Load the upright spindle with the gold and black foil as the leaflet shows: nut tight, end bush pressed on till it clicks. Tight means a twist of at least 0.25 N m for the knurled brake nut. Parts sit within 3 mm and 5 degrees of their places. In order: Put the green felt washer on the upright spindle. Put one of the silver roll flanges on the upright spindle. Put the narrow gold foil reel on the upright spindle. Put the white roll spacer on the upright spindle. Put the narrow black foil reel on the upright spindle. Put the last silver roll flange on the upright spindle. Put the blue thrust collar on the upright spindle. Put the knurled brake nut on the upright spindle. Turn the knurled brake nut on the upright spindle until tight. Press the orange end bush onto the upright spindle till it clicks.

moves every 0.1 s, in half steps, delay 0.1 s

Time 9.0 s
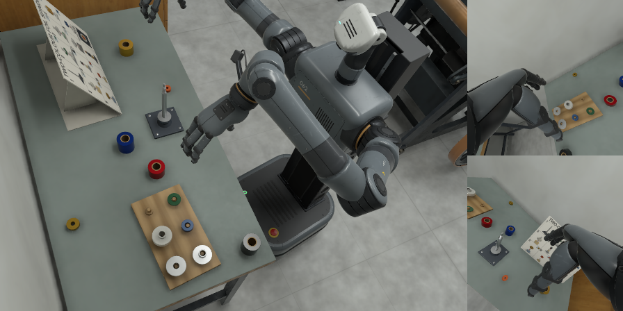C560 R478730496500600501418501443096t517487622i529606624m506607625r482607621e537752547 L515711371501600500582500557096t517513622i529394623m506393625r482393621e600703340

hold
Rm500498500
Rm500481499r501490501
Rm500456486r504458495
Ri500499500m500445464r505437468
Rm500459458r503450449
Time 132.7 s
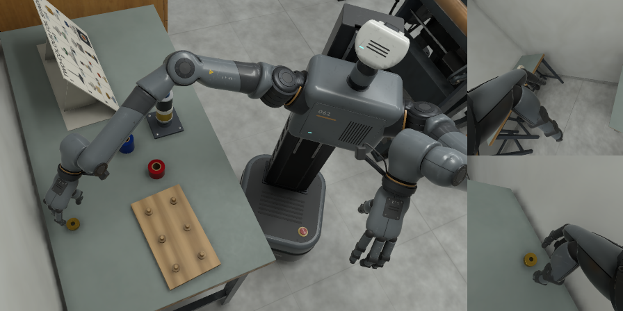C560 R420805357501600500449500414036t517510623i527582625m506544575r487540567e494723433 L600711319501600500519500598096t517513622i529394623m506393625r482393621e684702356

R500500500
hold
R500504497
R499518493
R500534487
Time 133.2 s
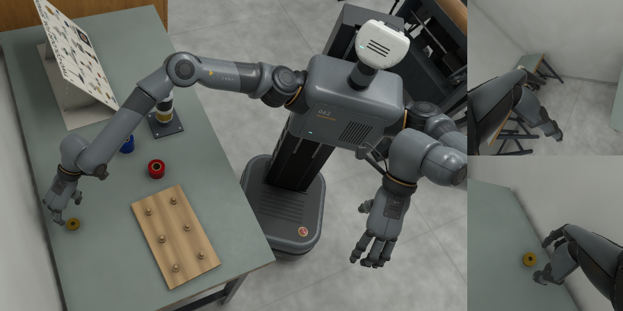C560 R420805357500600500449500414036t517510623i527582625m506544575r487540567e494723432 L600711319501600500519500598096t517513622i529394623m506393625r482393621e683702356

R500546484
R500550484t500503500i500497500
R501544492t500505500i499495500
R500532497
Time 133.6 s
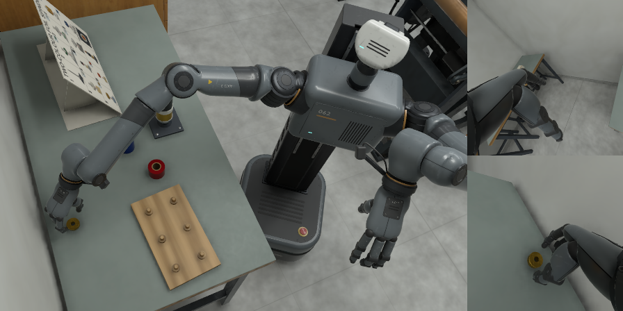C560 R420814354500600500449500414035t517511623i527581625m506544575r487540567e494728426 L600711319501600500519500598096t517513622i529394623m506393625r482393621e683702356

R500516500t500501500i500498500
Rt501505500i500494500m500500499r500500499
Rt500499500i500499500m500501500r500500501
Rt500505499i499495499m500500499r500500499
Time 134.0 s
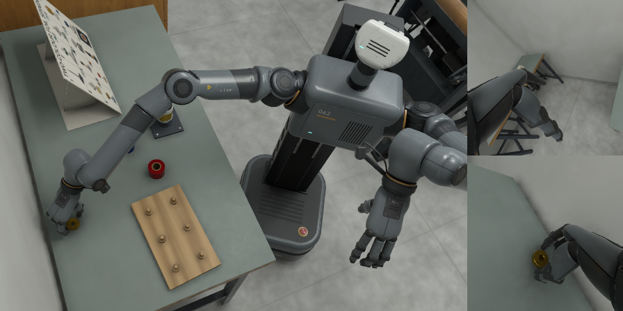C560 R420819354500600500449500414028t517515623i526576625m506544575r487540566e494731424 L600711319501600500519500598096t517513622i529394623m506393625r482393621e683702356

Rt500502500i500497500m500500501r500500501
R500502503t500507500i500496500
Rt500509500i500500501
Rt500502500i500497500m500500499r500500499
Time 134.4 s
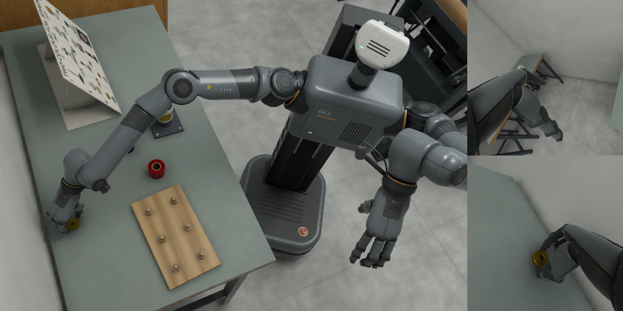C560 R420819354500600500449500414020t517521623i526572625m506544575r487540567e494731424 L600711319501600500519500598096t517513622i529394623m506393625r482393621e683702356

Rt500505499i499491498m500500497r500500497
Rt501510498i499485496
Rt501507499i499491498m500500497r500500497
R500500500t501503499i500497499m500500497r500500497
Rm500500497r500500497
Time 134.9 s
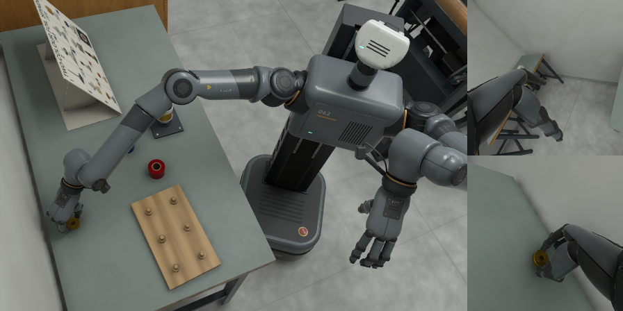C560 R420819354500600500449500414018t516522623i526570625m506544571r487540563e494731424 L600711319501600500519500598096t517513622i529394623m506393625r482393621e683702356

Rm500500497r500500497
Rt501506499i499493499m500500497r500500497
hold
Rm500500497r500501498
hold
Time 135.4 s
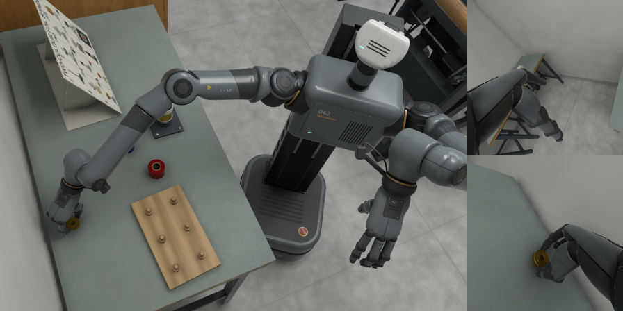C560 R420819354500600500449500414019t517521623i526570625m506544567r487540559e494731424 L600711319501600500519500598096t517513622i529394623m506393625r482393621e683702356

hold
Rt501503500i500497500
Rt499500500i500500501m500500501r500499501
Rt500499500i500501500
Rt500498500i500501500
Rt500498500i500502499
Rt500497500i500502500
Rt500499500i500502500
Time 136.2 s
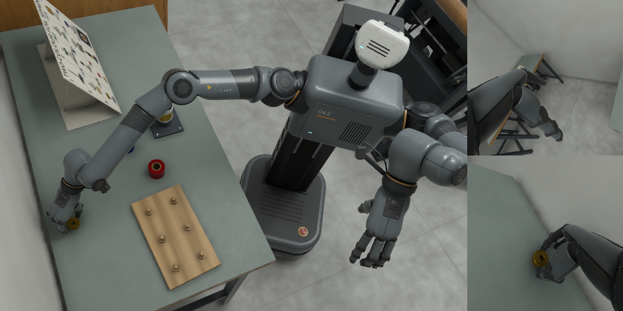C560 R420819354500600500449500414023t516519623i526573625m506544566r487540559e494731424 L600711319501600500519500598096t517513622i529394623m506393625r482393621e683702356

Rt500499500i500502500m500500504r500500503
Ri500502500m500500506r500500505
Rm500500506r500500505
R500500500m500500505r500500504
R500502500t501499501r500500503
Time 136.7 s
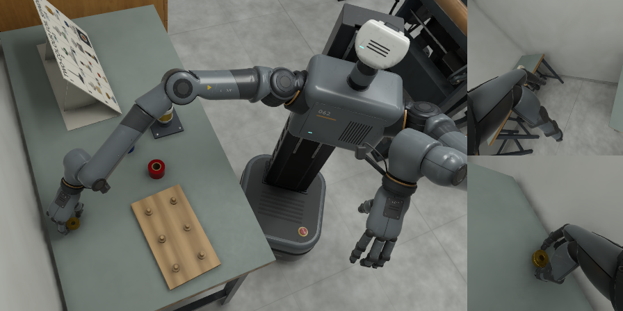C560 R420819354500600500449500414025t516518623i526575625m506544572r487540564e494731424 L600711319501600500519500598096t517513622i529394623m506393625r482393621e683702356

Rt501505501i500495500m500500502
R500502500t501510500
Rt500506500i499495500
Rt500501500i500499500
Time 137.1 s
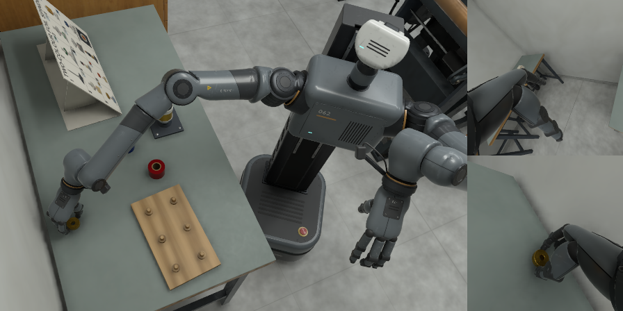C560 R420820354500600500449500414020t517521624i526572625m506544575r487540566e494732424 L600711319501600500519500598096t517513622i529394623m506393625r482393621e683702356

Rt500505499i499493499m500500499r500500499
Rt501512498i499487497m500500497r500500497
Rt502516496i499483495
Rm500500497r500500497
Rt503517496i499483496m500500497r500500497
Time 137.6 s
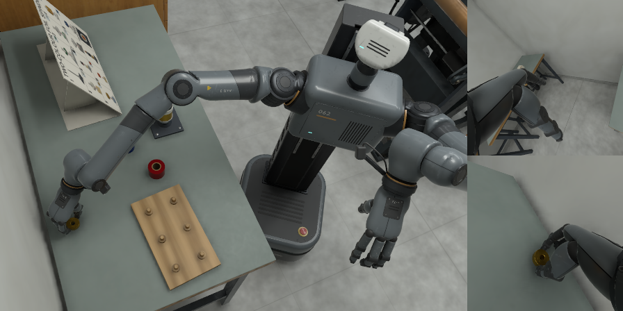C560 R420820354500600500449500414017t516523624i526570625m506544572r487540564e494732424 L600711319501600500519500598096t517513622i529394623m506393625r482393621e683702356

Rm500500497r500500497
Rm500500497r500500497
hold
Ri499484495m500500497r500501497
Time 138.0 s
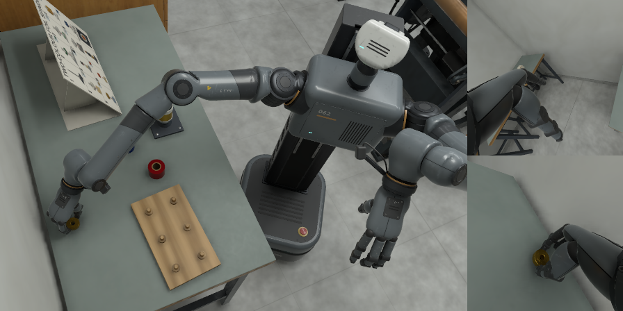C560 R420820354500600500449500414017t516523624i526570625m506544568r487540560e494732424 L600711319501600500519500598096t517513622i529394623m506393625r482393621e683702356

R501490502
R501474502m500500497
R510450497r500501499
R526428491
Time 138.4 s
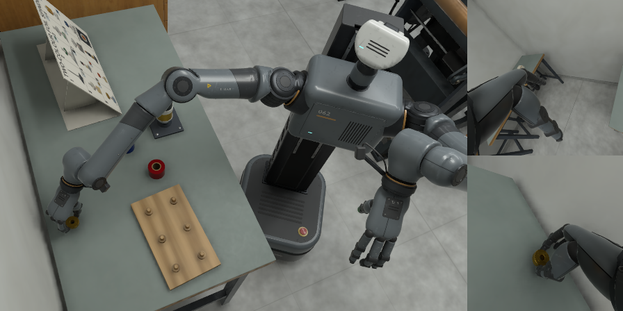C560 R420816354500600500449500414017t516523624i526569625m506544565r487541558e494730425 L600711319501600500519500598096t517513622i529394623m506393625r482393621e683702356

R547420485m500501498r500501499
R570428479e503462567
R584434473e502480568
R585436472
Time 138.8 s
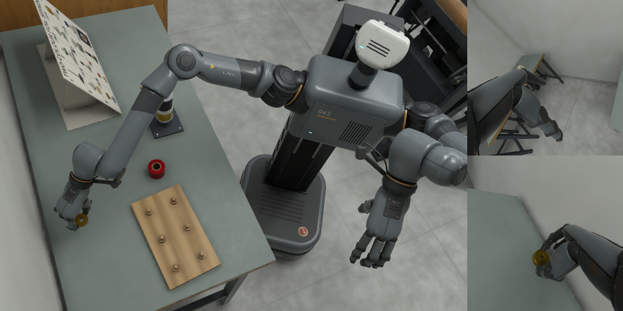C560 R432801350499600500448500414018t516523624i526569625m506545563r486542557e495720436 L601711319501600500519500598096t517513622i529394623m506393625r482393621e683702356

R586436469
R587438470500500497500
R588442469
R591452469
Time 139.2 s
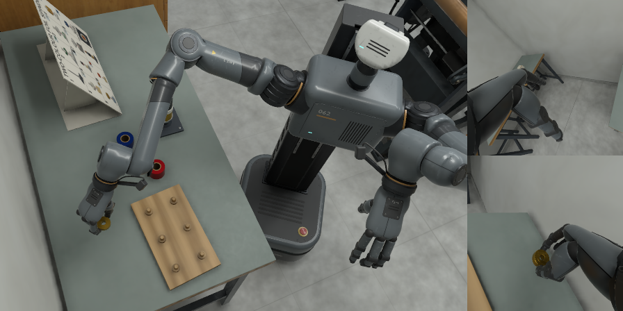C560 R447789345499600500448500415018t516523624i526569625m506545563r486542556e495719447 L600711319501600500519500598096t517513622i529394623m506393625r482393621e683702356

R594464470
R596474468
R582484471
R559494480502498499500
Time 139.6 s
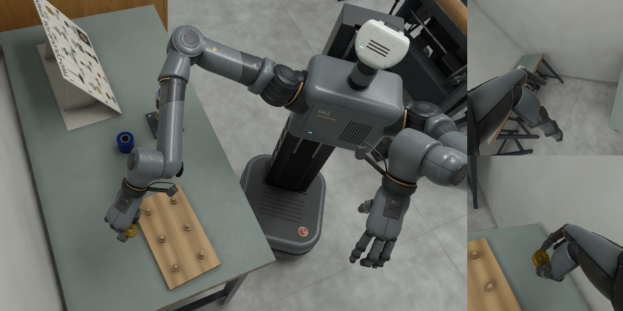C560 R467781338500600500448499415018t516523624i526569625m506545563r486542556e496718448 L600711319501600500519500598096t517513622i529394623m506393625r482393621e683702356

R534500491
hold
hold
hold
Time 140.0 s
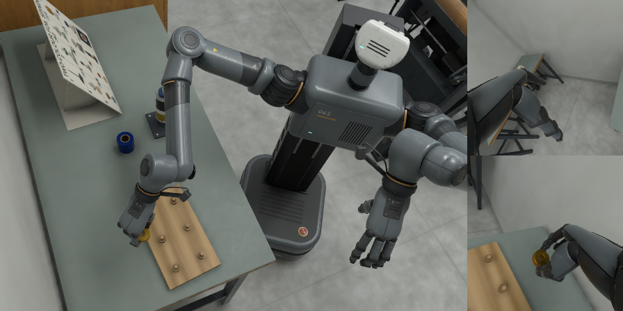C560 R476780335500600500448500414018t516523624i526569625m506545563r486542556e496718447 L600711319501600500519500598096t517513622i529394623m506393625r482393621e683702356

hold
B500500498
B500500490
R500498500 B500500477
R498498501t504517496 B500500464
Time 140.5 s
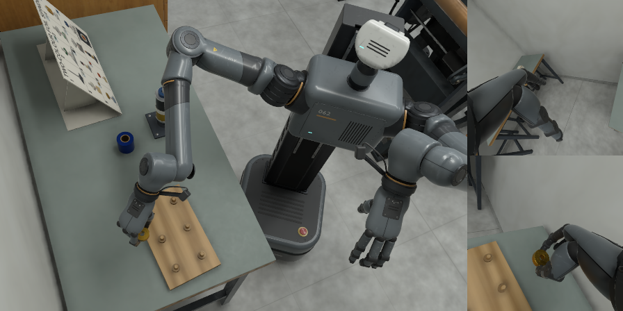C560 R475780337500600500448500415018t516523624i526569625m506545563r486542556e496718448 L600711319501600500520500598096t517513622i529394623m506393625r482393621e683702355

R495500504 L495500504 B500500453
R497500505 B500500445
L497498503 B500500437
B500500430
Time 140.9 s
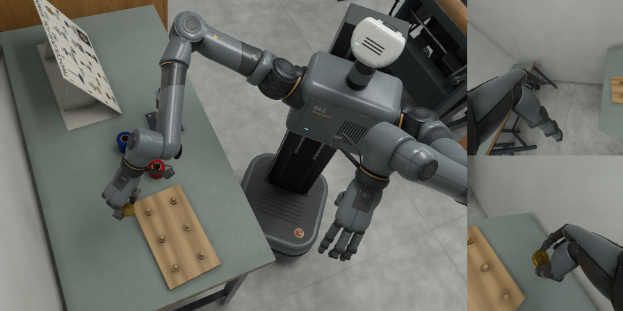C560 R461780357500600500437500422018t517523624i526569625m506545563r486542556e496718464 L582711323501600500533500595096t517513622i529394623m506393625r482393621e670702348

R500498503 B500500425
R500498503500502500500 B500500421
B500500420
B500500420
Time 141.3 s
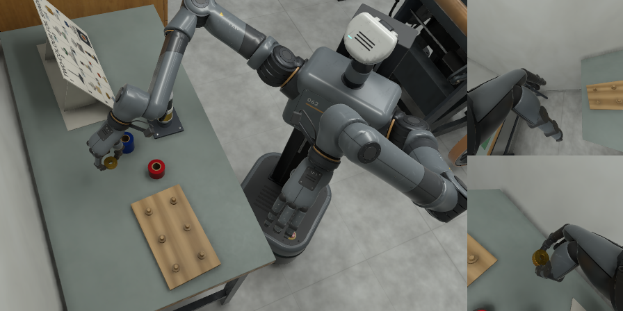C560 R445780394500600500422500438018t517523624i526569625m506545563r486542556e502718491 L555711335501600500552500585096t517513622i529394623m506393625r482393621e646702341

L501500502 B500500422
B500500426
B500500432
B500500439
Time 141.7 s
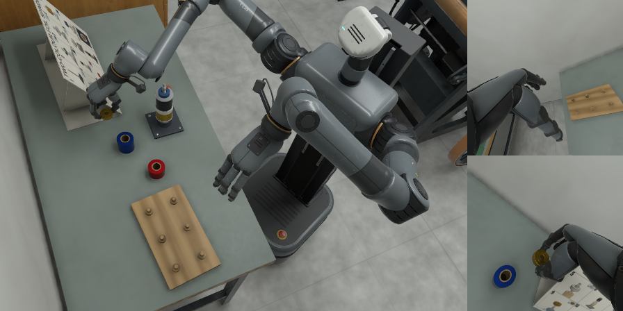C560 R436780437500600500409500458018t517523624i526569625m506545563r486542556e515718518 L530711354501600500570500571096t517513622i529394623m506393625r482393621e620702338

L503500497 B500500448
R500498497 B500500458
B500500470
R502498496 L502500496 B500500481
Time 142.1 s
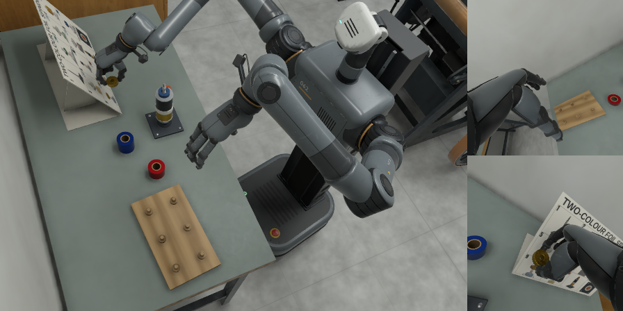C560 R436780467500600500404500473018t517523624i526569625m506545563r486542556e527718534 L516711370501600499581500559096t517513622i529394623m506393625r482393621e602702340

R502498496 B499500491
R501498494 L503500495 B490500490
L503498497 B476500478
R505494506 B462501462
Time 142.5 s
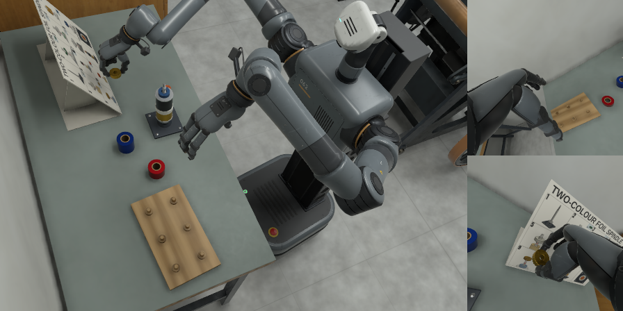C560 R438780474501600500403501477018t517523624i526569625m506545563r486542556e532718539 L513711374501600500583499555096t517513622i529394623m506393625r482393621e599702341

R511492514 L513490515 B455502453
L511492517 B457502456
B468501469
B484500487
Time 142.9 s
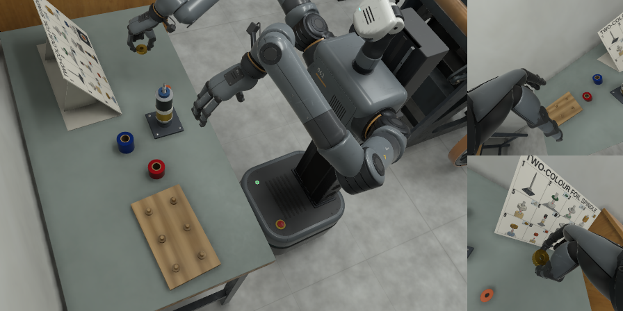C560 R458780508500600500401500490018t517523624i526569625m506545563r486542556e558718558 L521710399500600499590500544096t517513622i529394623m506393625r482393621e600702354

R489504483502498499500 L488510479
hold
hold
hold
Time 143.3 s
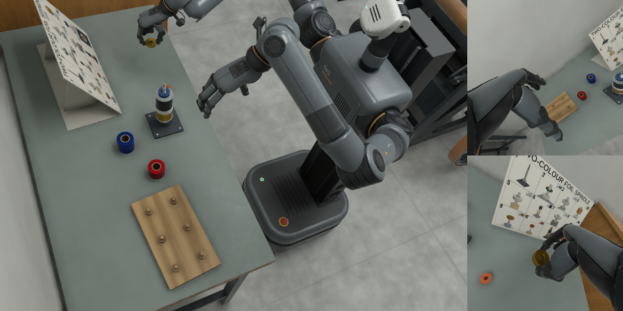C560 R462780511500600500400500491018t517523624i526569625m506545563r486542556e564718562 L522711401501600500590499543096t517513622i529394623m506393625r482393621e602702357

hold
hold
hold
hold
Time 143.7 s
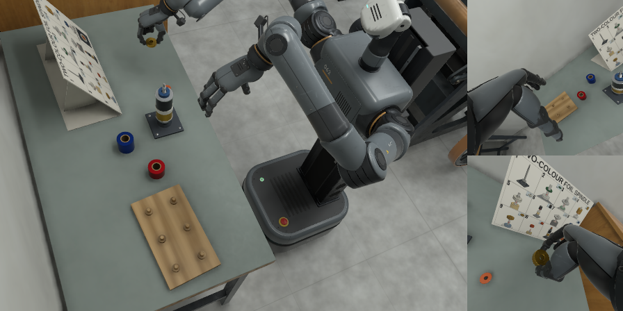C560 R463780512500600500400500491018t517523624i526569625m506545563r486542556e564718562 L523711402500600499590500543096t517513622i529394623m506393625r482393621e602702357

hold
R503480500
R502462499500498500500
R502448490500490500500
